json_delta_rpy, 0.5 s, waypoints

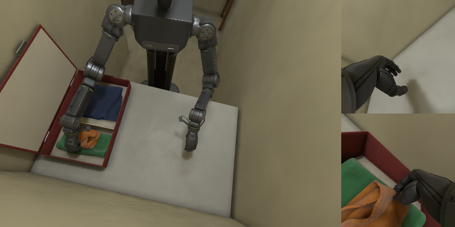R 648 -398 69, -1 1 -100, 99 -12 -1, 1, tips 8 30 104, 18 41 105, 6 45 107, -11 39 103, -24 40 92. L 580 211 121, 17 0 -98, -98 4 -17, 36, tips 12 -15 104, 18 -64 105, 4 -64 105, -10 -64 102, -23 -66 92. Base. Camera 773 35 1097, -36 6 -93, -8 99 10

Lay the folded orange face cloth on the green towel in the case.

{"right": {"position": {"x": 6.9, "y": -0.5, "z": -7.2}, "rotation": {"roll": -0.1, "pitch": 1.6, "yaw": -0.2}, "grip": 0.00, "thumb": {"thumb_x": 9.5, "thumb_y": 35.8, "thumb_z": -19.9}, "index": {"index_x": -3.8, "index_y": -21.2, "index_z": -11.5}, "middle": {"middle_x": -1.6, "middle_y": -14.6, "middle_z": -8.0}, "ring": {"ring_x": -0.4, "ring_y": -1.1, "ring_z": 0.0}, "little": {"little_x": 0.1, "little_y": 0.5, "little_z": -0.1}}, "left": {"position": {"x": -0.1, "y": 0.0, "z": 0.1}, "thumb": {"thumb_x": 0.2, "thumb_y": -0.2, "thumb_z": 0.0}, "index": {"index_x": 0.0, "index_y": -0.1, "index_z": 0.0}, "middle": {"middle_x": 0.0, "middle_y": -0.1, "middle_z": 0.0}, "ring": {"ring_x": 0.1, "ring_y": 0.6, "ring_z": -0.1}, "little": {"little_x": 0.0, "little_y": -0.2, "little_z": 0.0}}, "base": {"forward": 0.2, "left": -0.1, "turn_left": 0.0}}
